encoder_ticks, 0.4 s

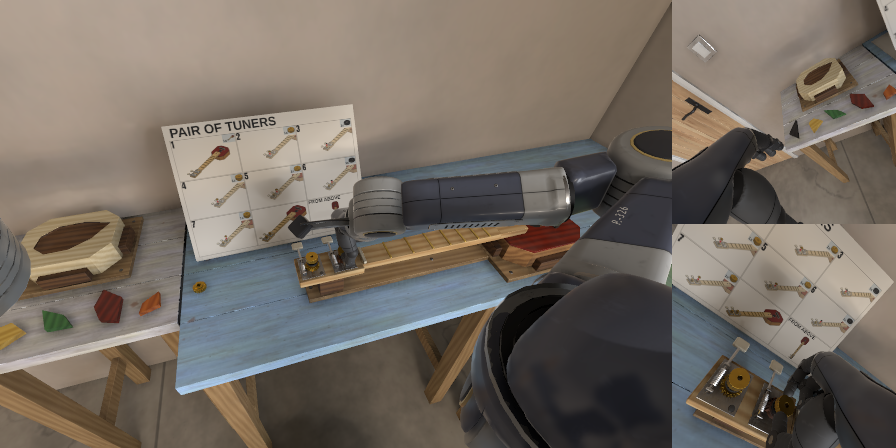R joints 70 97 -98 121 55 -70 81, 447 -278 899, -1 0 -100, 94 -33 0, 9, tips 19 29 107, 18 63 108, 6 43 66, -10 40 59, -21 40 53. L joints -17 110 71 104 -77 -102 -86, 423 389 1067, 0 0 -100, -100 0 0, 96, tips 15 12 123, 21 -106 124, 4 -106 125, -13 -107 122, -28 -104 102. Torso joints 503. Base. Camera 103 -44 1369, 62 -39 -68, -53 -85 0
2841,3157,931,3430,2675,1254,2967,9,19,29,107,18,63,108,6,43,66,-10,40,59,-21,40,53,1859,3303,2857,3237,1171,889,1071,96,15,12,123,21,-106,124,4,-106,125,-13,-107,122,-28,-104,102,503,0,0,2048

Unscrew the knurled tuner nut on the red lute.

2965,3163,919,3363,2930,1554,2345,0,18,35,104,19,56,105,6,44,64,-10,41,56,-21,41,51,1858,3302,2858,3238,1172,891,1071,96,15,12,123,21,-106,124,4,-106,125,-13,-107,122,-28,-104,102,504,0,0,2048
